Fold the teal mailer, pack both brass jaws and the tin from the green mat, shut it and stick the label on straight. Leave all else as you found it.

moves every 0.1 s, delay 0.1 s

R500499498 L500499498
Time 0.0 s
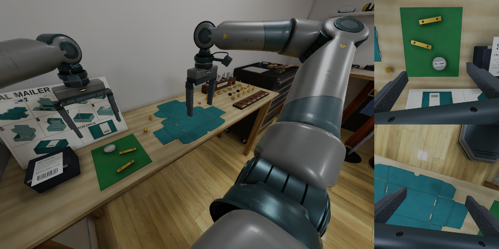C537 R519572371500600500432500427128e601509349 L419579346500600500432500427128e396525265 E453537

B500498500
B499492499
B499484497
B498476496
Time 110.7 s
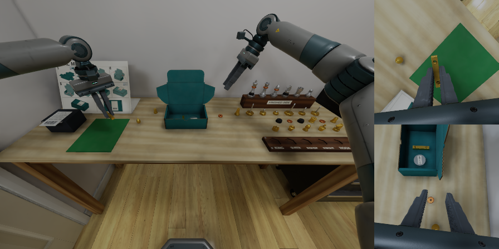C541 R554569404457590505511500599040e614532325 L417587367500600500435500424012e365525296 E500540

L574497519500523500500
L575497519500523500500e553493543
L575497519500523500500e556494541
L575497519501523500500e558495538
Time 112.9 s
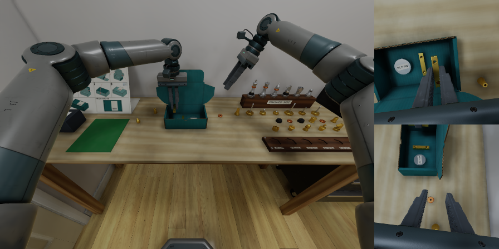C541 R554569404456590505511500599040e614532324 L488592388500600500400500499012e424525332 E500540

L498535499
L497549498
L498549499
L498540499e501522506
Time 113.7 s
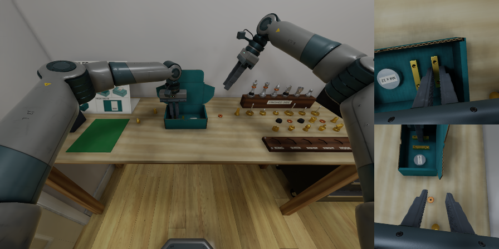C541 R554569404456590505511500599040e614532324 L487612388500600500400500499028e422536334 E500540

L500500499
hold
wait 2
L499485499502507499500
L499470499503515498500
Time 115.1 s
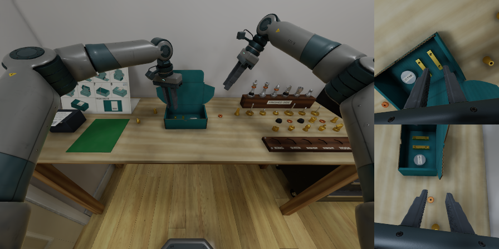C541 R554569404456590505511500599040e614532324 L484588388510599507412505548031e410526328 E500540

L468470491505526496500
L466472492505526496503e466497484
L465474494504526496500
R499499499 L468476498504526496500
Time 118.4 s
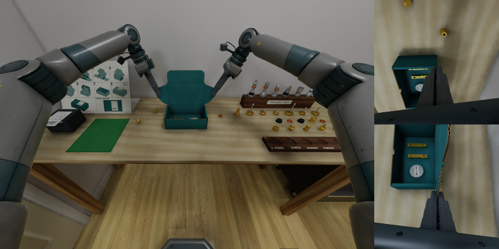C541 R538579404457590505512500599002e610535327 L467580403531595504485500599002e404534327 E500540

R500499499500500500500
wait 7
R499499496501508500500 L501498495501492500500
R498500492502516500500 L502498491502484500500
R497500489503522500500 L503499488503478500500
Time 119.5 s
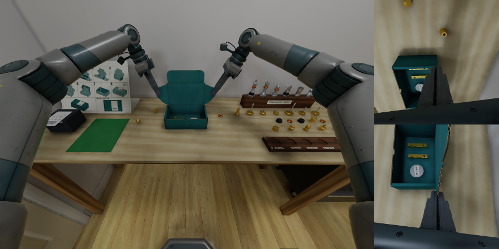C541 R538579404457590507516500599002e612535326 L467580402531595506482500598002e402534326 E500540

R497500487503524501500 L504499487503476499500
R496500487502524501500 L505499488502475499500
R495500488502524501500 L505499488502475499500e487492491
R494500488502525501500 L506499488502475499500
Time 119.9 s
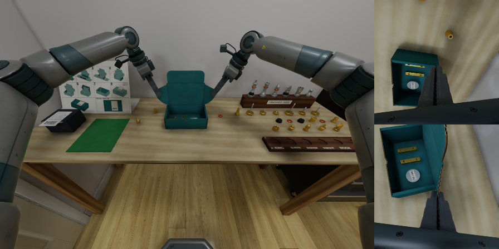C541 R538580400460589521541497591002e620533321 L468580399528594517457497590002e395533323 E500540

R493500488503525501500 L506500488503475498500
R493500488503525502500e505486493 L507500489503475498500
R493501489503524502500e501485495 L507500490503476498500
R492501490502524502500 L508499490502476498500
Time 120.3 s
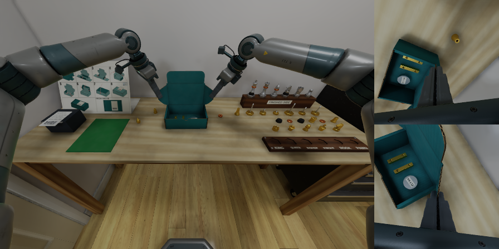C541 R536580397465588533562495578002e623530319 L469580396524593526436495577002e392530320 E500540

R492501490502524502500 L508500491502476498500
R491501491503524502500 L509500491503475497500
R491501491503524502500 L509500492503476497500
R491501492504524503500 L509501492504476497500
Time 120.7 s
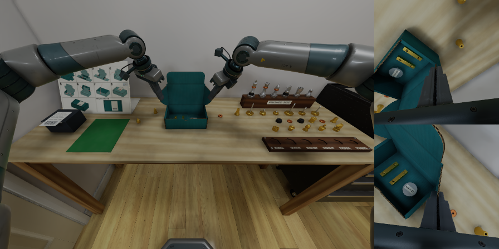C541 R533581394475586545583495556002e621524317 L472581393517592536416494554002e392527320 E500540

R491502492504524503500 L510501492504476497500e511491503
R490502493504524504500 L510502493504476496500
R490502493505524504500 L510501493505476496500
R490502494505524504500e476492511 L510501494505476496500
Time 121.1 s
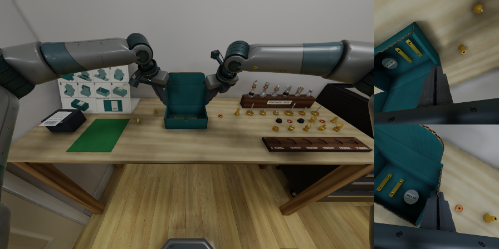C541 R531581392484583553594496535002e618521319 L475581392510590543405495532002e394525320 E500540

R490503494506523504500e475493511 L510502494506477495500
R491505494508521504500 L509503494508479495500
R493507493511518504500 L508506493511482496500
R495510491516512503500 L505508491516488497500
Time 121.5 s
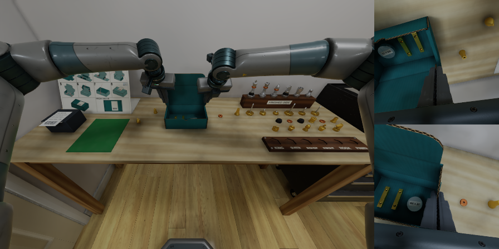C541 R528582391495579561600498510002e611519322 L478582390502586550400498507002e398523322 E500540

R498512490520507502500 L503511490520493498500
R499515490523503501500 L501513489523497499500
R500516490524501500500e495524511 L500514490524499500500e497516504
R501516491525500500500e493527512 L500515491524501501500e499520506
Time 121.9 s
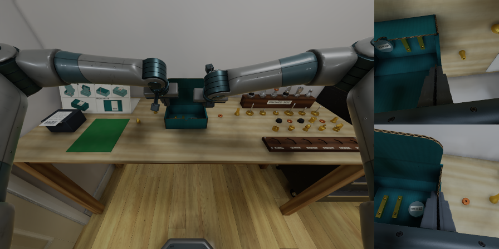C541 R527585388500565576600501499002e608522324 L479586388498575567400501496002e398525323 E500540

R501516492523499499500 L500514492523502501500e502522507
R501511494517499499500 L500510493517501501500
R500506496
hold
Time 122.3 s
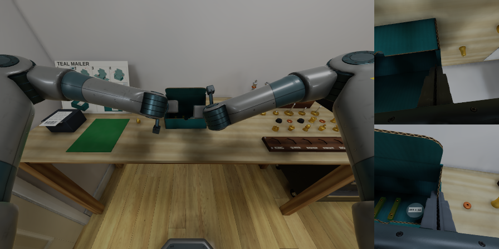C541 R527591386499542591600501500002e606531328 L479591385498554584400501497002e399532325 E500540

hold
hold
hold
hold
L501499499500500500516
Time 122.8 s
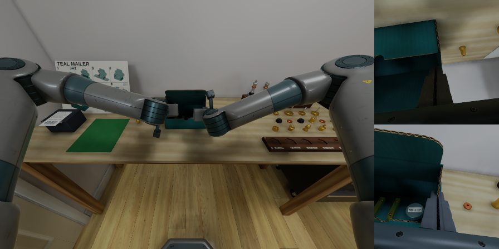C541 R527591386499541591600501501002e606531328 L479591385498553585400501497002e399532325 E500540

hold
hold
hold
L500497496
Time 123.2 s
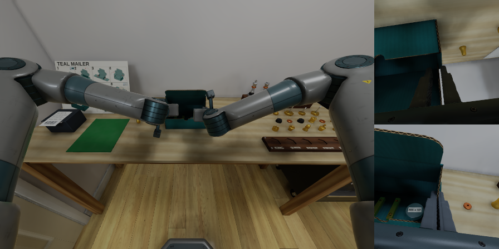C541 R527591386499541591600501501002e606531328 L479591385498553585400501497018e399532325 E500540

L500487481500501500500
L500476464e496483494
L498467458499504502500e490474488
L496465462496508504504e483470481
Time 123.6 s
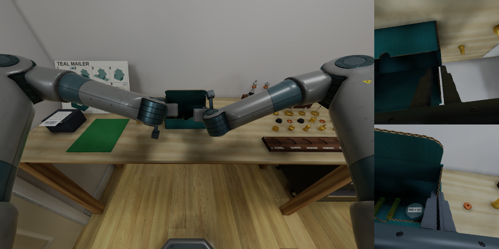C541 R527591386499541591600501501002e606531328 L479585377499553585400501498018e398528323 E500540

L493466476494513506500e471470473
L491468487491517508503
L489469494490519509500
L489469497490521509503
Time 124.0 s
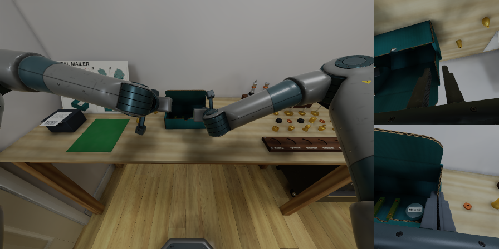C541 R527591386499541591600501501002e606531329 L476576371508560580401493515025e388519314 E500540

L490469498490521509500
L492470498490522509500
L496471499490521509500
L500473500491521510505e491486484
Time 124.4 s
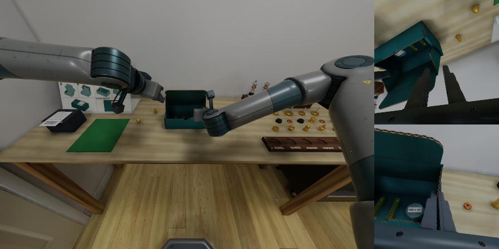C541 R527591386499541591600501500002e606532329 L474567371517569571407487535028e380515306 E500540

L505476501491521510500e500486492
L510479502491522510504e507487499
L515482502490522509500
L520484503490522509503
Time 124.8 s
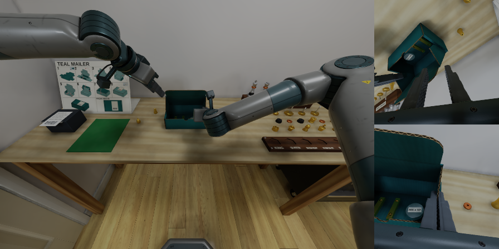C541 R527591386499541591600501500002e606532329 L475560372524578558420483557037e379510302 E500540

L525486503490521509500
L528488504491521510503
L530489505491521510500
L530491507491521510504
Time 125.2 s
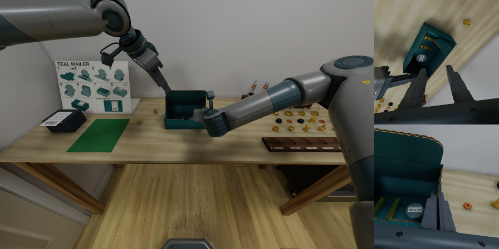C541 R527591386499541591600501500002e606532329 L484556373528587541440483578043e389507309 E500540

L529494508490521510500
L528496510490521510503e548499526
L527498512491522509500e551501526
L525500515491522509503
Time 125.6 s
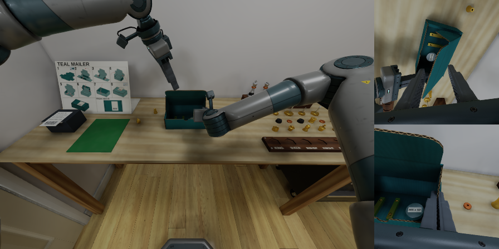C541 R527591386499541591600501500002e606532329 L491554376526593526458487590050e400507315 E500540

L524503517491521509500
L523505519491521510504
L523506519491521510500
L522506518491520509500
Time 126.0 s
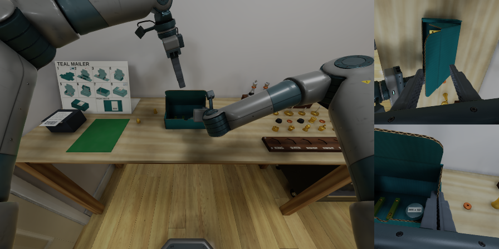C541 R527591386499541591600501500002e605531328 L500555383519598508485495599057e422509325 E500540

L516505513494514507500
L509503507497508504500
hold
hold
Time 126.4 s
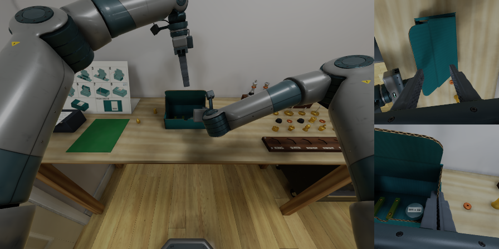C541 R526591385499541591600501501002e605531328 L504557386514599500498500600057e434511328 E500540

hold
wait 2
L499505499
L498511499
L498517495
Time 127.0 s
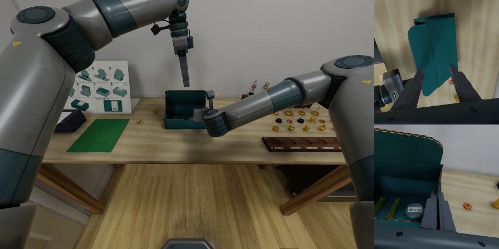C541 R527591386499541591600501501002e605531328 L504557386514599500498500600057e435511328 E500540

L498519491e489507502
L499521487
L499524486
L500527488
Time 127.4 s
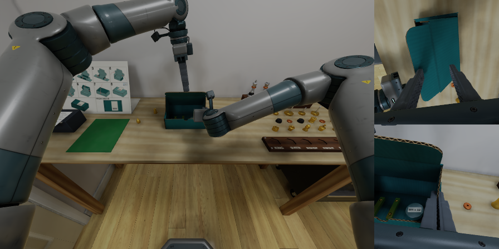C541 R527591386499541591600501501002e605532328 L504563384514599500498500600057e432513328 E500540

L500529492
L500527496502500500500
L499524500503500500500
L499520503
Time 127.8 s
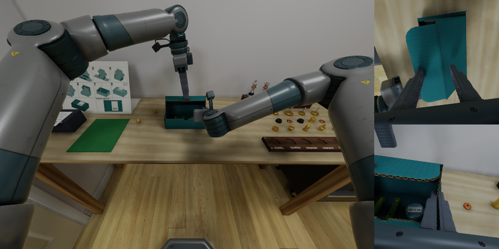C541 R527591386499540592600501501002e605532329 L504571381514599500498500600057e427517330 E500540

L499516504
L499512504
R500499499500500500516 Le501502501
hold
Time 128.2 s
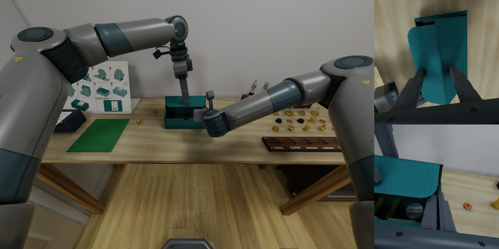C541 R527591386499540591600501501002e605532329 L504576382514599502498498600057e426519330 E500540

hold
hold
R500498496 L500500500501500500500
R500491480
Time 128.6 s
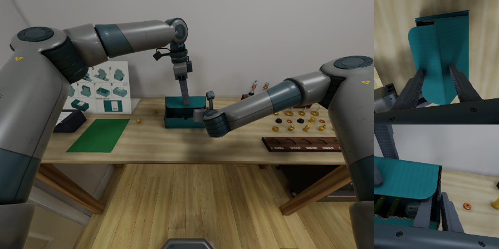C541 R527591386499540591600501501018e605532329 L503577383514599502498498600057e426518330 E500540

R501483463499500500500e500487496
R504479457495500501500
R510481464491499501497
R517486481485498502500
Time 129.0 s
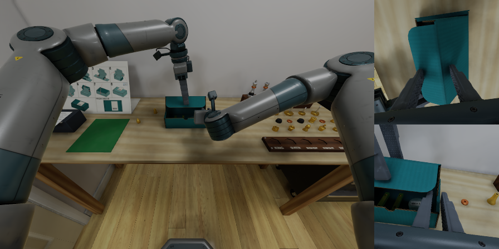C541 R528586376499543591600502501018e607527326 L504576383514599502498498600057e426518330 E500540

R522491495480498503500
R525495504477497504500e548486467
R525495508476497505495e544487467
R522497510476496505500
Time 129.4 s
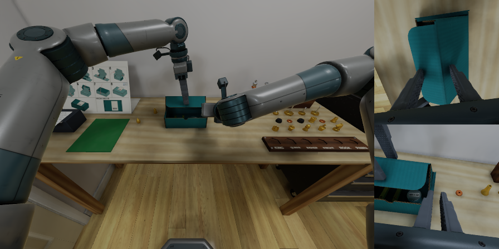C541 R533584374496558582600504502015e617522320 L503576383514599502498498600057e426518330 E500540

R518497511476496505500
R512500514476496505500
R506502516476497505497
R499504518476497505500
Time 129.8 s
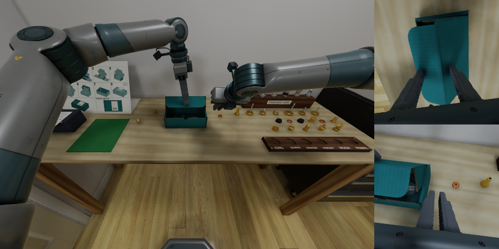C541 R540584378489579560599510504004e628520312 L503576383514599502498498600057e426518330 E500540

R493506519476497505495
R489509520476496505500
R486510520476496504500e469510525
R484513517476496504500e465512527
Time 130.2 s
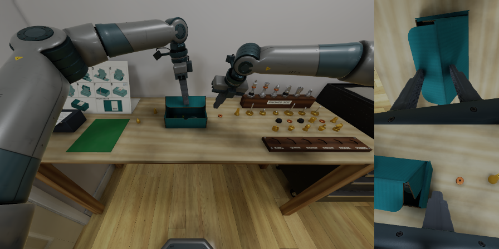C541 R539586385483591537599517504000e622523317 L503576383514599502498498600057e426518330 E500540

R482515514476497504500
R481517511476497505500
R482518509478497505500
R486519505484497503500
